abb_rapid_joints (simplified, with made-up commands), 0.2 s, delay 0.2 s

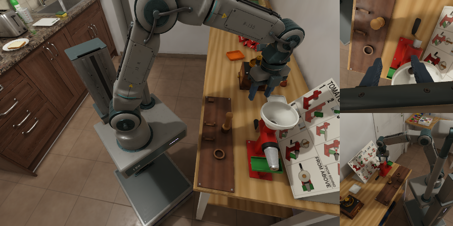R joints -64 20 -9 93 3 67 81, 332 426 1097, 1 0 -100, 44 90 0, 52. Torso joints 530. Base. Camera 525 -91 1571, -55 34 -76, 60 80 -8
MoveAbsJ [-64.1,20.4,-8.5,92.9,3.0,66.6,81.0], v10, fine, tool0;
g_MoveTo 51.8;
Set_torso [530.0];
Set_base [0.0,0.0,0.0];

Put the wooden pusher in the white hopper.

MoveAbsJ [-67.3,17.4,-5.9,109.1,1.7,53.8,81.1], v400, fine, tool0;
